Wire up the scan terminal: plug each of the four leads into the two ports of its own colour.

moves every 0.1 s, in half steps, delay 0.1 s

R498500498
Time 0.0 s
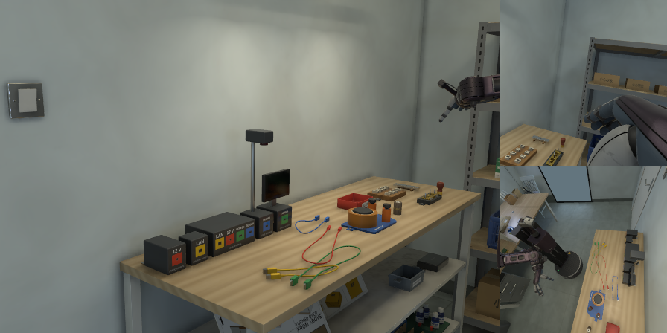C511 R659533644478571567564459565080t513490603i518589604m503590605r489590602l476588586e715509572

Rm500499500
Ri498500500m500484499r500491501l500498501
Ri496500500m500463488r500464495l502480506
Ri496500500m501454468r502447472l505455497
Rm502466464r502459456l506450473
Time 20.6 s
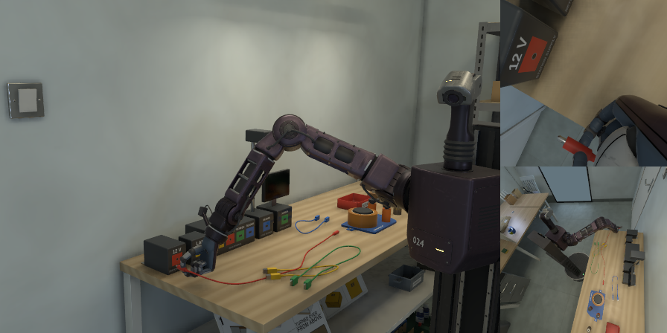C511 R456631555419535453524593528001t515529590i516547592m505538553r492535547l482535543e528542578

R513498540
R517498551498500498500
R517496553
R517496553498498498500
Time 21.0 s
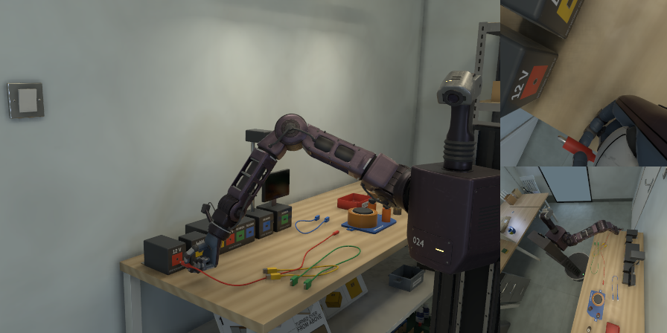C511 R459631564420536453525593528001t515529590i516547592m505538553r492535547l482535543e531544589

R514498546t502510496i502490494r499501499
R510498528
hold
R502498498
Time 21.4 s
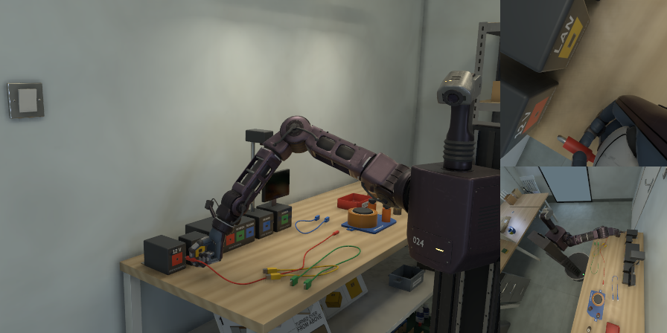C511 R460631570420536452526593527001t515529590i515547592m505538553r491536547l481535543e535546597

hold
hold
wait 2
R504500501
hold
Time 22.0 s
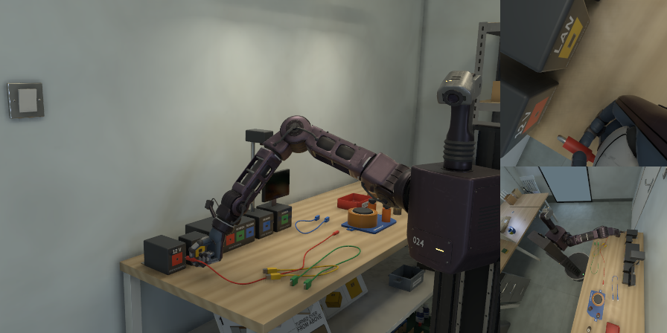C511 R460631570420536452526593527001t515529590i515547592m505538553r491536547l481535543e535546597

hold
R502498498
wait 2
R493502507502498502500
R477508519505496505500
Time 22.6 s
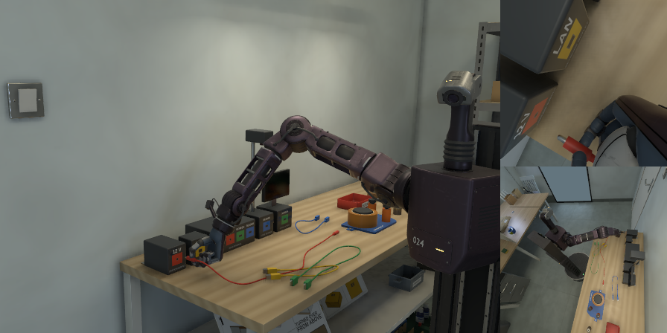C511 R460631571420536452525593528001t515529590i515547592m505538553r491536547l481535543e535546598

R470516524505498507500
R477520519
R489514509
R497506504
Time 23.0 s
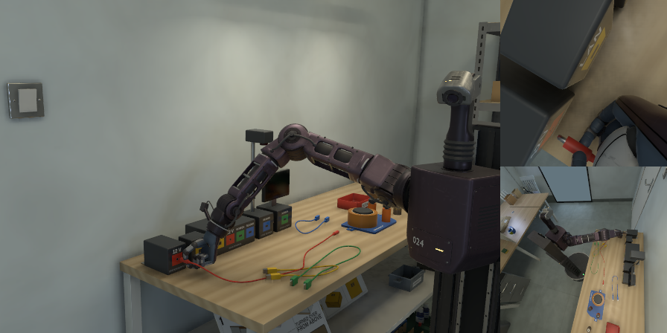C511 R455635575420535452522593530001t515529590i515547592m505538553r491536547l481535543e534553600

hold
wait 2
R502498500
R499498504
R495498507
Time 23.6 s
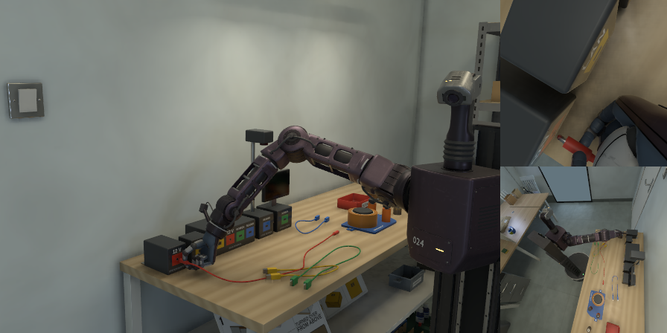C511 R455635575420535452522593530001t516529590i515547592m505538553r491536547l481535543e534554601

R495500507
R495498505
hold
R498498500
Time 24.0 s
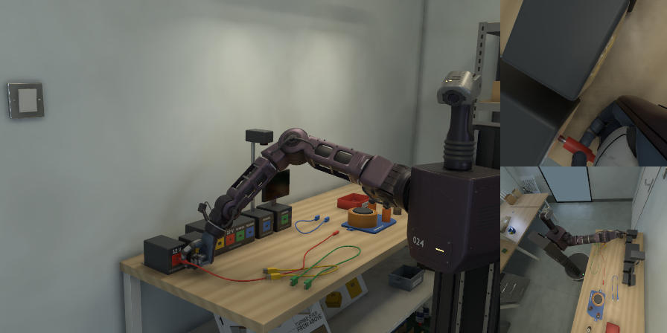C511 R454635576420535452522593530001t515529590i515547592m505538553r491536547l481535543e534556602

hold
hold
hold
R500498502t501514493i503486490
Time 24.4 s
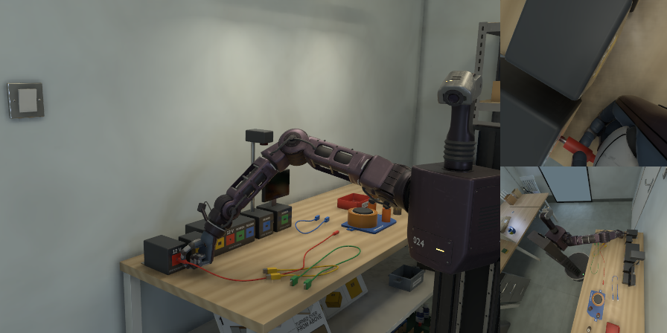C511 R453635576420535452522593530001t515529590i515547592m505538553r491536547l481535543e534556602

R498498502t502515492i504485489
R494498503
R494498503
R494498503
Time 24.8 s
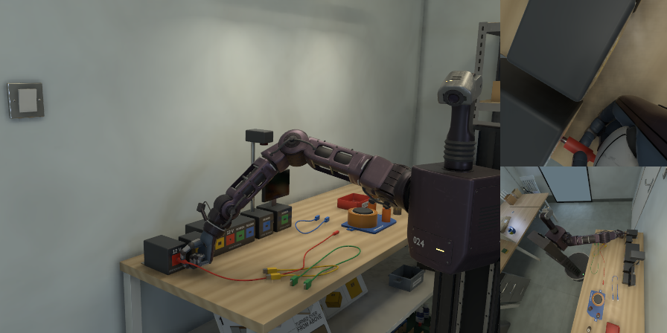C511 R453635577420535452522593530001t515529590i515548592m505538553r491536547l481535543e534557602

hold
hold
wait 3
R497496504t503518490i504482486
R495496503t504519489i505481485
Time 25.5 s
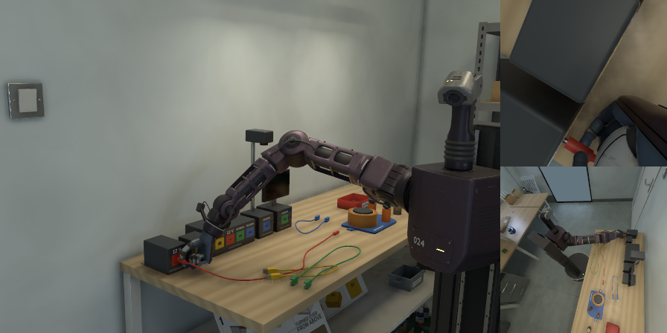C511 R452635577420535452522593530001t514529590i515548592m505538553r491536547l481535543e534557602

R491496505
R491496505
R493496505
hold
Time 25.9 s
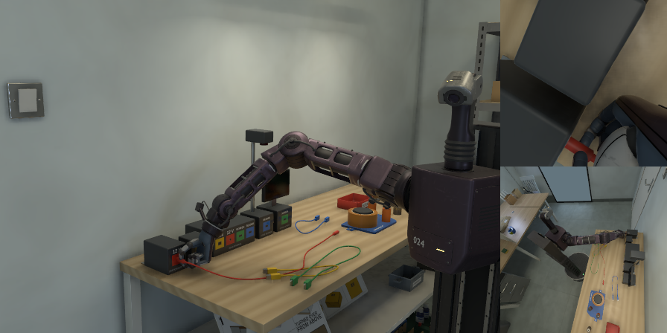C511 R452635577420535452523593530001t514529590i515548592m505538553r491536547l481535543e534558603

hold
R493496505
R491496505
R489496507
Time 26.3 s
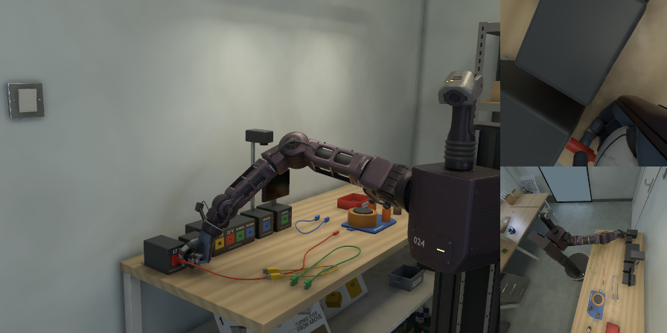C511 R452635577420535452523593530001t514530590i515548592m505538553r491536547l481535543e534559603

R489496509
R489496509t504519488i505481486
hold
hold
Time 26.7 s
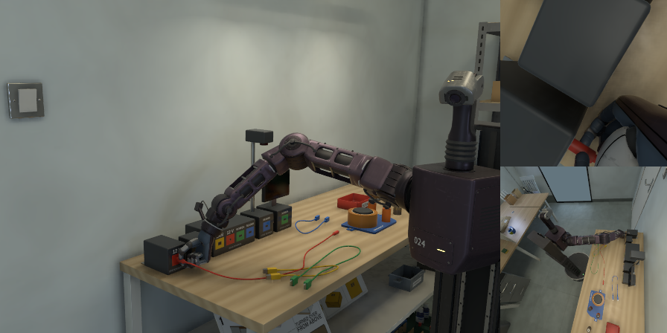C511 R451635578420535452523593530000t512530590i515548592m505538553r491536547l481535543e534559603

hold
R495498503
R500498500
R502498498
R505498497
hold
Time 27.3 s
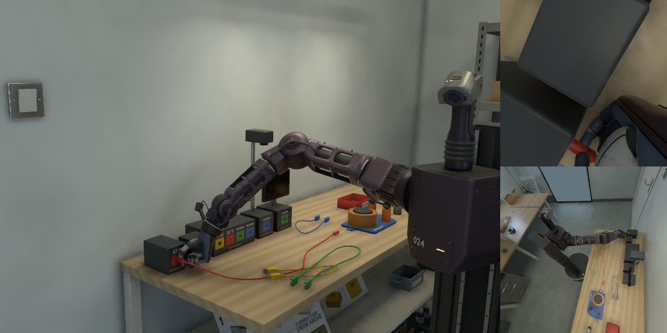C511 R451635578420535452522593530000t513530590i515548592m505538553r491536547l481535543e534558603

hold
hold
Rt502510495i503489494
Rt499500500i500499500
Rt500498500i500502500
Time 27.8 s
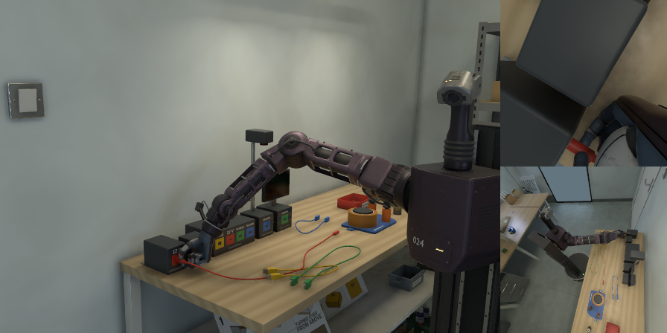C511 R452635578420535452522593530001t513529590i515548592m505538553r491536547l481535543e534558603

Rt500496500i499504500
Rt501493500i499507499m500499502r500500501l500500501
Ri499507499m500499506r500498505l501498504
Rt501498500i500504499m500499507r500499504l500499503
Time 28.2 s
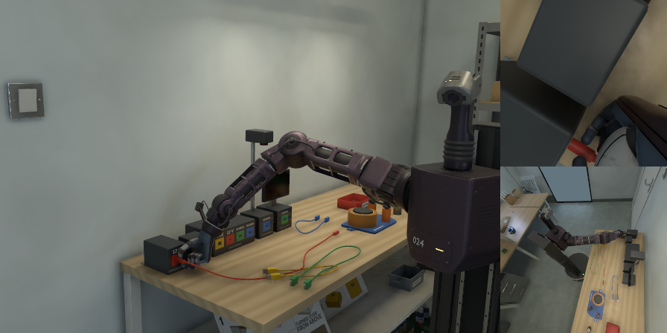C511 R451635578420535452522593530011t514523590i514555592m505537555r491535549l482535544e534558603

Ri500501500m500500506r501498503l501498504
R512494504m500500504r500499504l501499503
R525486512i500499500
R536468503r500501503
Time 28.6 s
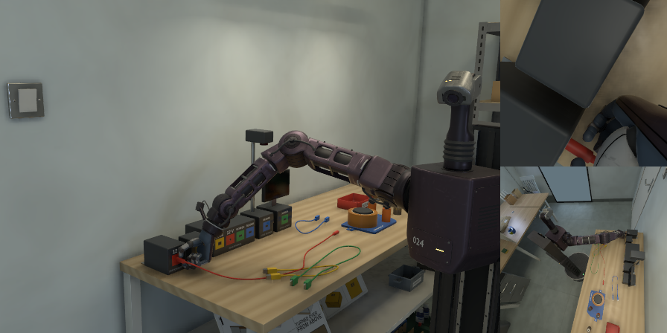C511 R453634579420535452522593530010t514523590i514556591m505536562r492533554l482533549e536556604

R541452480r500500502l500500501
R537438453m500500501r500500501l500500501
R532432432
R525430421
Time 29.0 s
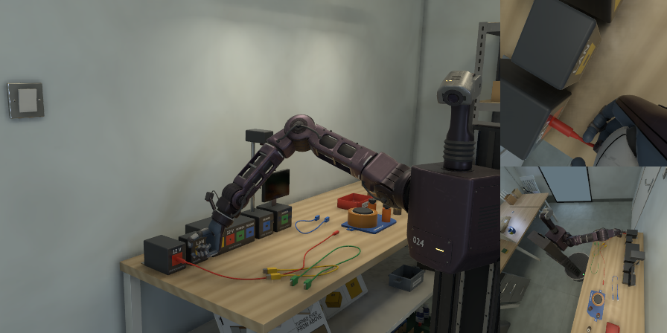C511 R460623572420535452522593530010t514523590i515556591m505536562r492534555l482533550e538541598

R524428415
R520444432
R511470463
hold
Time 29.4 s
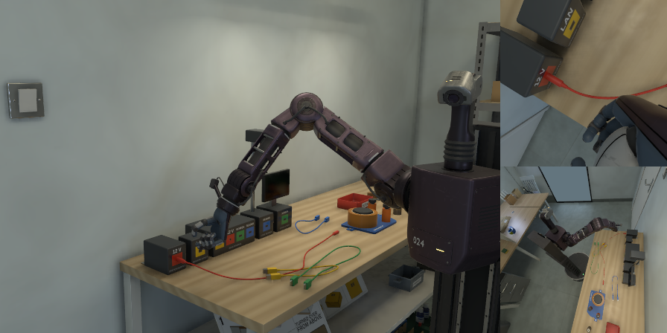C511 R464612559419535452522593530010t514523590i515556591m505536563r492534555l482533550e540528586

hold
hold
hold
hold
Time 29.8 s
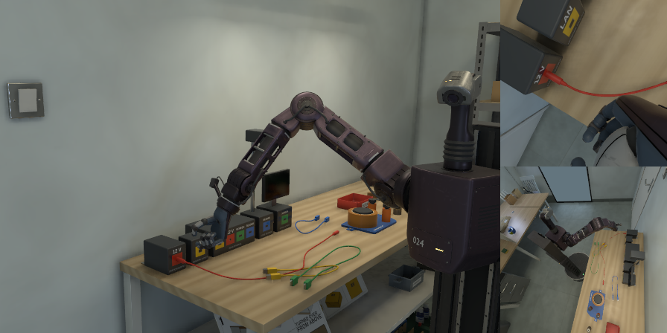C511 R464612559420535452522593530010t514523590i515556591m505536563r492534555l482533550e540528587

R502498498
R503498496
hold
hold
hold
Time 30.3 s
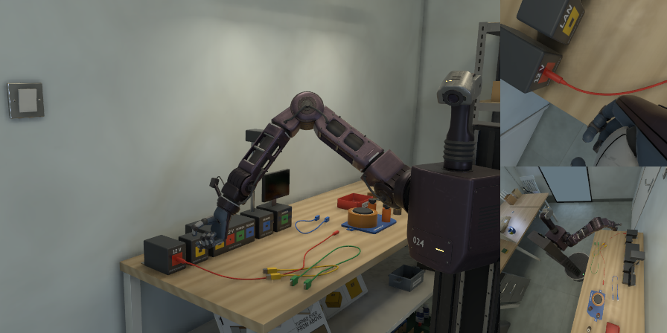C511 R464612558420535452522593530010t514523590i515556591m505536563r492534555l482533550e540528586

Ri500500501
Rt500498504i500504505m500500503
Rt500489511i500514512m499504519
Rt501476514i502525513m498523536
Rt500472508i503525506m498544536
Rt498478501i505517499m499546521
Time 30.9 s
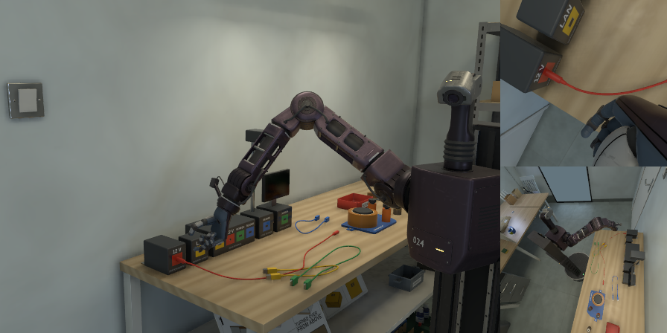C511 R464612558420535452522593530045t515506604i515578606m503549593r492534555l482533550e540528586

Ri504508498m502531505
Rm502514500
hold
hold
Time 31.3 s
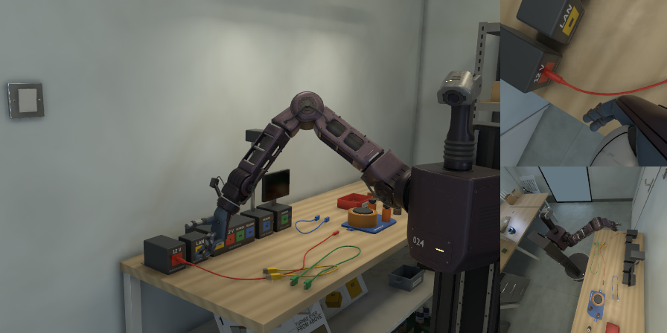C511 R464612558420535452522593530080t513490603i520589604m505589605r492534555l482533550e540528586

B497500503
B486501514
B471502531
B456503547
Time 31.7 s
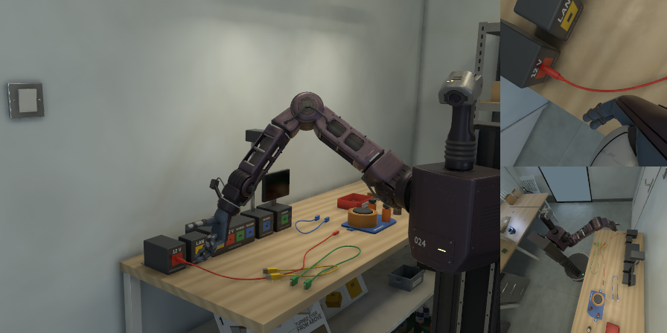C511 R467613554422535448521593531080t513489603i520589604m505590605r492534555l482533550e543528585

B446503557
B441503562
B443502560
B450502553
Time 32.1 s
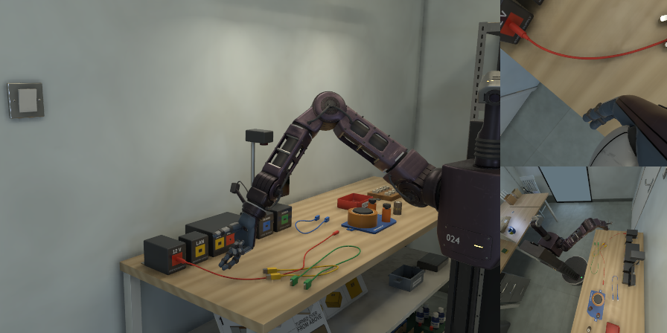C511 R488611537432535436515593534080t513489603i520589604m505590605r492534555l482533550e555528580

B462502540
R498502498 B478501524
hold
hold
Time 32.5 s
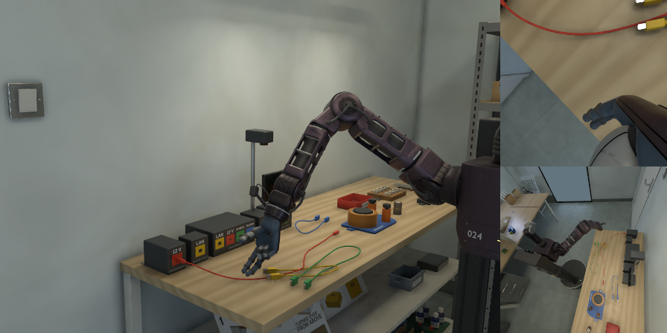C511 R498611530437535431512593535080t513489603i520589604m505590605r492534555l482533550e561529578

hold
hold
hold
hold
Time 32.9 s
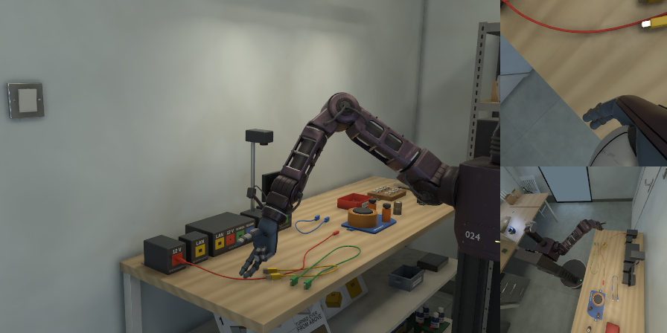C511 R496612530437535431513593535080t513489603i520589604m505590605r492534555l482533550e561528578

hold
hold
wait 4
R504500503502500500500t500502501i500499501m500499500
R512500516511496495500t500517502i500484502m500488500
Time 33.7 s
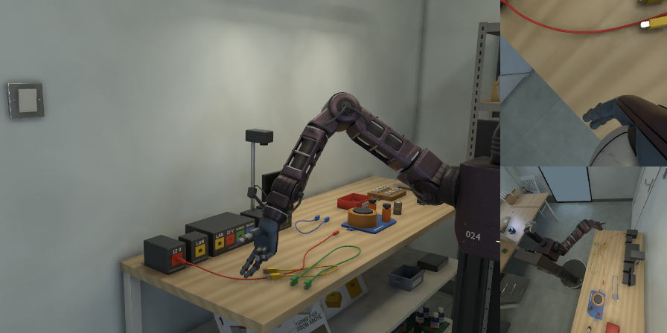C511 R497612530437535431513593536080t513490603i520589604m505589605r492534555l482533550e561528578

R522502531523490491500i500485501
R535504555538484487500i500489500m500489500
R544506573551478485500t500508499i500492499m500488500e515496540
R549504580557476484500t500511500i500489500m500488500e516496543
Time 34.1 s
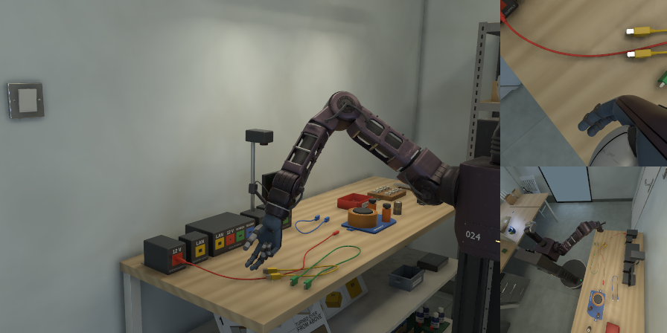C511 R503614540447555436514581557053t513507605i520572605m505574606r492534555l482533550e563528585

R553504584559474484500t500513500i500489500m500488500e514502544
R553506584559474486500t500511500i500489500m500488500e514500532
R553508584558474488500t500504499i500498499m500497499e513498524
R553510584560474490500t500503500i500496500m500496500e510498518
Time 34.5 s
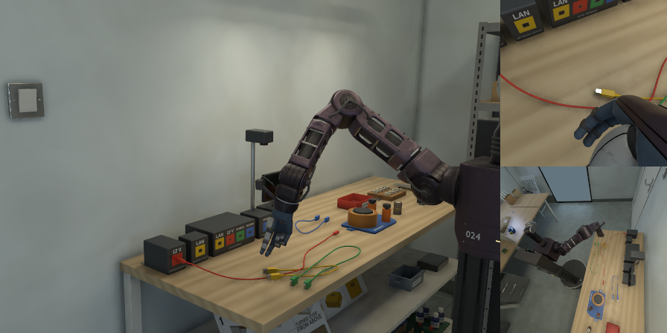C511 R513616558464582455508551586027t513520605i520560605m505560605r492534555l482533550e566527592

R553516584560472490500t500503499i500497500m500497499e505500511
R553532582560472492500t501510498i500494499m500494499r500500498l500500498e493510505
R550544576557472496500t500502500i500499500m500499500r500501500l501500500e483514490
R540548560545478498500t500497501m500500501r500500501l500500501
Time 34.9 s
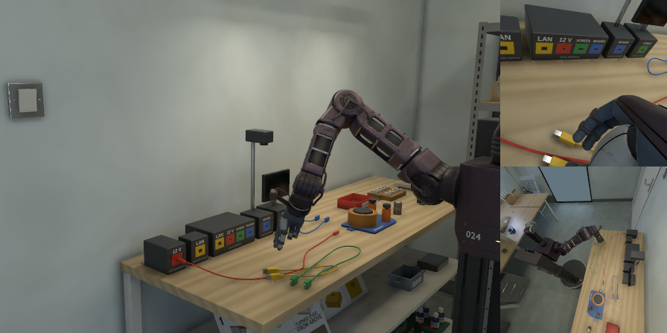C511 R523622575474595485491513599017t513526603i520556605m505556605r492534554l482533549e566528593

R528542542528486500500r500500501
R517526521514494500500
Rt500499500
R502500500
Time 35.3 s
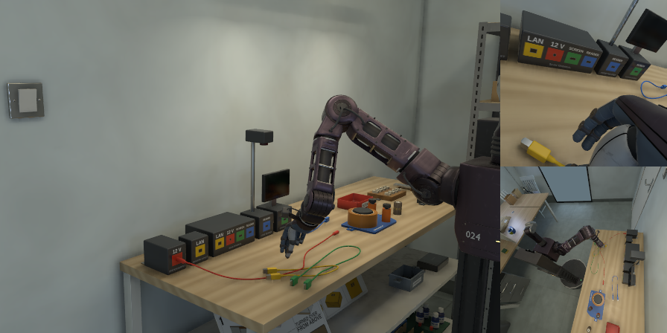C511 R527628581474597496484500599023t513521605i520557605m505557606r492534555l482533550e563531590

hold
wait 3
R500500500
hold
hold
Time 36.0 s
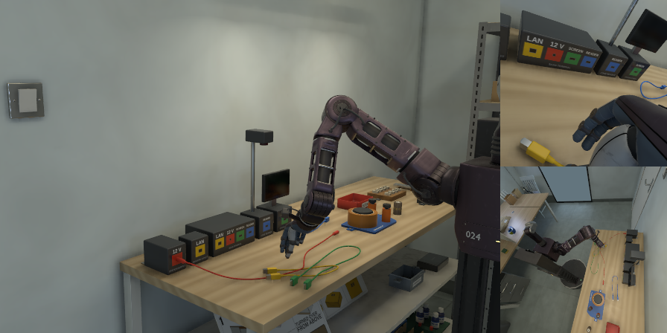C511 R527628581474597496484500599023t513521605i520557605m505557606r492534555l482533550e563531591

hold
R478516499500498500500
R458532498
R454544498500498500500
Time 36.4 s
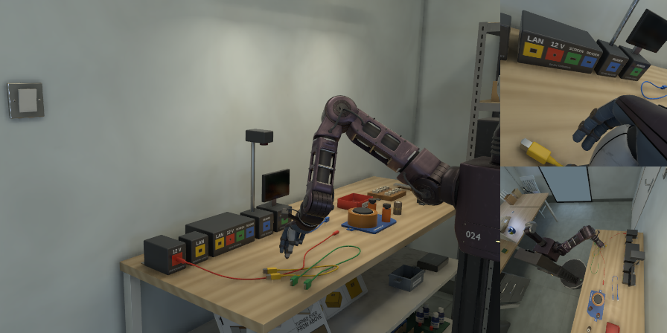C511 R524630581474597496484500599023t513521605i520557605m505557606r492534555l482533550e560534590

R466542497
R482540498500498500500
R496534499
R502522500
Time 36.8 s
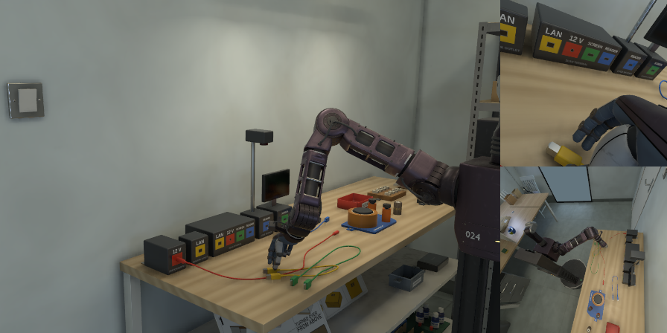C511 R518638581475597496483500598023t513521605i520557605m505557606r492534555l482533550e556542589

hold
R502502498
hold
hold
Rt500505500i500495500m500495500
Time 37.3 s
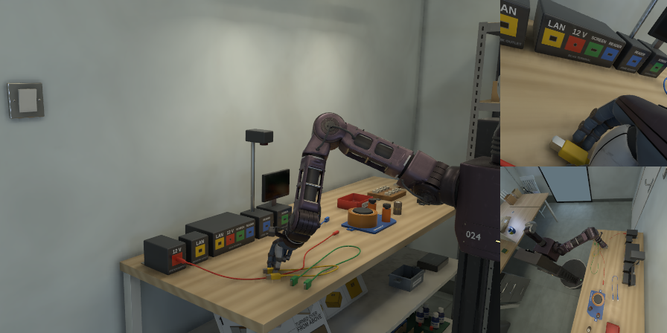C511 R518640581475597496483500598023t513521605i520557605m505557605r492534555l482533550e555543588

hold
Rt500505500i500495500
Rt500505500i500495500m500495500
Rt500505500i500495500
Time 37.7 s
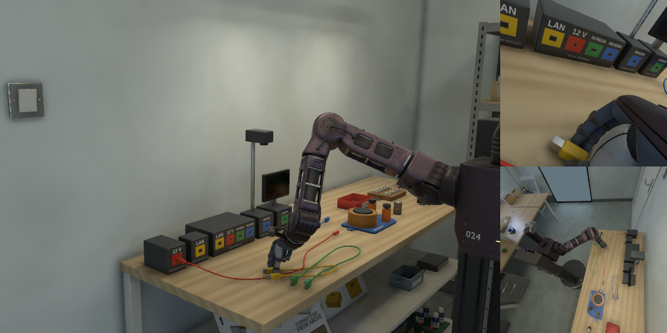C511 R518640581475597496483500598012t513527605i520551606m505552605r492534555l482533550e555543588

Rt500503500m500496501
Rt500504499m500499500
Rt501511496i499495498m500497498r500500498l501500498
Rt502517494i498492497m499494497
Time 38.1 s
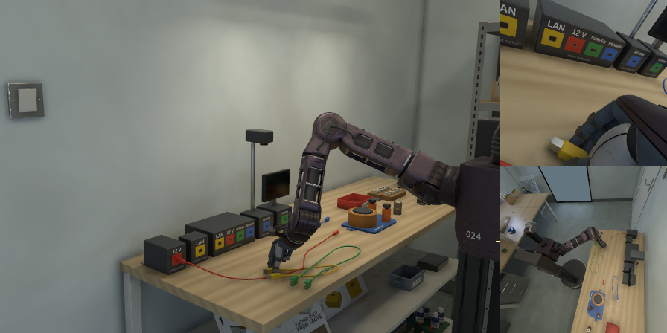C511 R518640581475597496483500598009t513528605i520550606m506551605r492534555l482533550e555543588

Rt502517494m499493497r500500497l501500498
R500486498i498490496m499492497l501500498
R502460498498500500500r500500498
R502438500488508496500t502514495i499492497m500494498r500500498l500500498
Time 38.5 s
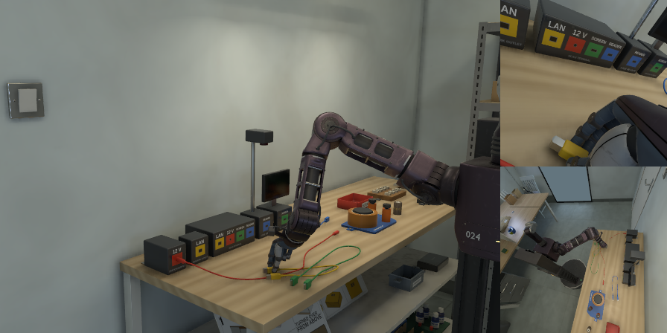C511 R518638581475597495483500598008t513529605i519549605m505550605r492534552l483533547e557540589

R502428502473522490500t501512496i499494498m500496498r500500498l500500498
R498430502460532486500r500500498l500500498
R494436501449534487500t501513496i499493498m500495498r500500498l500500498
R486446496447532493500t502512496r500501498l500501498
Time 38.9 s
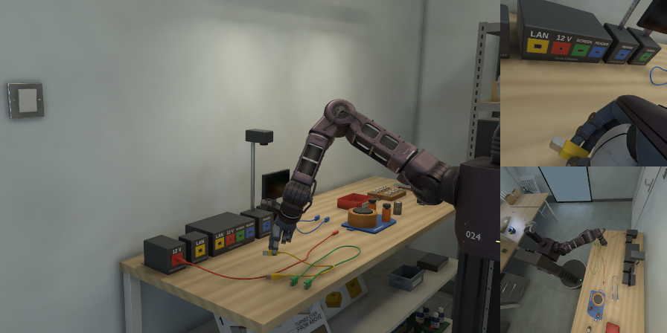C511 R518624581480595476501525597008t512529605i520550606m505551605r492533550l482533545e566534602

R476458486444530496500
R467474479443528502500r500501499
R459494474443528506500t502513495i499492497m500494497l500501499
R456510472444528512500t502513496i499493497r499501499
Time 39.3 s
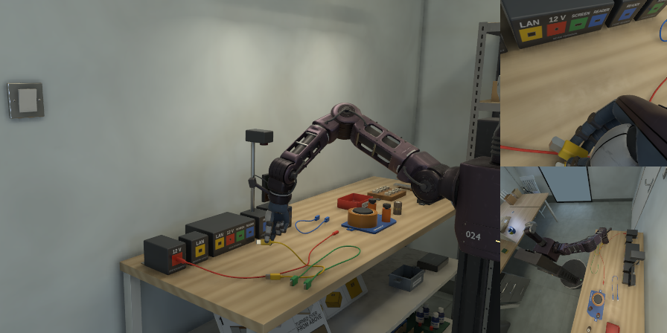C511 R511618577472579445519560577008t512529604i520549606m505551605r492535548l482534543e571540614

R456522470445528517500t502514495i498492497m500493497
R457526478447528521500t502516494i498492497
R453530487448530523500t502517494i498491497m499493497r500501499
R451530503452532528500
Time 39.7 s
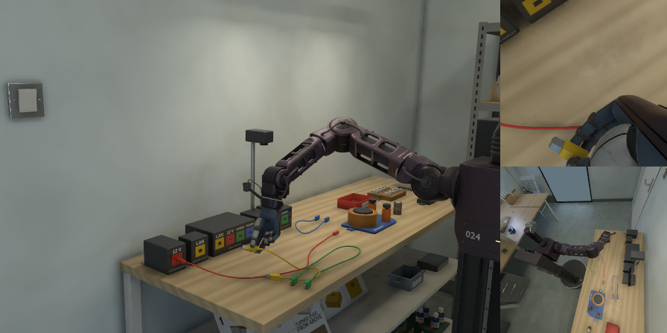C511 R501622572451550428522587545008t512529604i520549605m506550605r491535547l482535543e571551621

R453528518455534530500t503516494m499492497
R453526532459538531500
R454524538463540531500
R456522538470538528500
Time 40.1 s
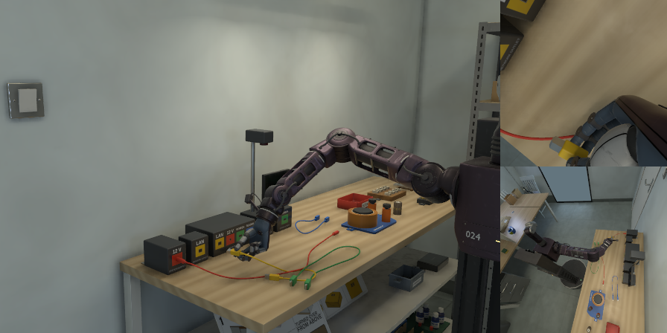C511 R490626577427516434510599513008t513529604i519549606m505550605r491536547l482535542e572560624

R461518535479530519500
R470512524488518510500
Rt502514495i499492497m500494497
R498500502t501511497i499493498m500495498
